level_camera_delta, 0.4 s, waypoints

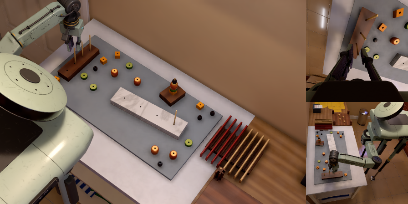R -248 1500 1302, 0 100 0, 97 0 -26, 21. Base. Camera 1649, 5 82 56, 100 -6 0

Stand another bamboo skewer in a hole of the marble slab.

R498550500500500500500 B500500500
